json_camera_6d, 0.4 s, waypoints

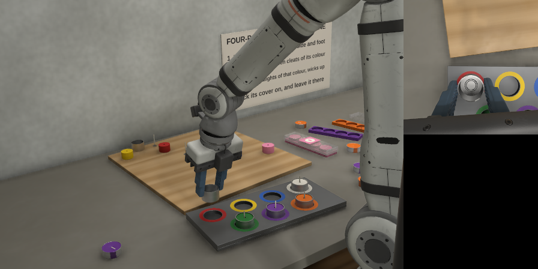R 17 113 988, -9 83 56, 85 -23 48, 39. Base. Camera 529, -6 -94 -35
{"arm": {"position": [0.017, 0.113, 0.988], "rotation": [-0.525, -0.514, 0.678, 0.846, -0.233, 0.479], "gripper": 0.039}, "base": [0.000, 0.000, 0.000]}

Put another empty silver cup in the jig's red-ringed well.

{"arm": {"position": [0.019, 0.135, 0.985], "rotation": [-0.526, -0.510, 0.681, 0.846, -0.231, 0.480], "gripper": 0.039}, "base": [0.000, 0.000, 0.000]}
